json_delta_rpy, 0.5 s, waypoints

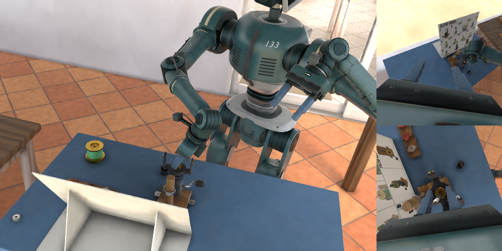R 518 8 169, 10 -39 -92, -96 -27 1, 33. L 399 267 435, 69 -18 -70, -25 -97 0, 68. Base. Camera 1300 605 970, -67 -49 -56, -63 77 9

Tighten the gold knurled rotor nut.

{"right": {"position": {"x": -0.1, "y": -0.6, "z": 1.2}, "rotation": {"roll": 0.6, "pitch": -0.3, "yaw": 65.9}}, "left": {"position": {"x": -0.1, "y": -0.1, "z": 0.0}}, "base": {"forward": 0.1, "left": -0.1, "turn_left": 0.0}}
